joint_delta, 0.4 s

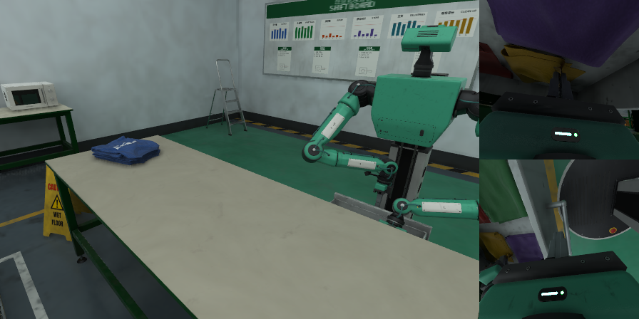R joints 47 16 -121 124 24 -92 33, 193 -28 723, 17 -1 -99, -99 1 -17, 0. L joints 23 31 -77 102 -7 -67 84, 462 91 663, 59 -5 -80, 0 100 -6, 3. Torso joints 688. Base. Camera 1565 293 1459, -68 -64 -37, -69 73 0

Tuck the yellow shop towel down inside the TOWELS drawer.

L499498496503461478500502 B500500500
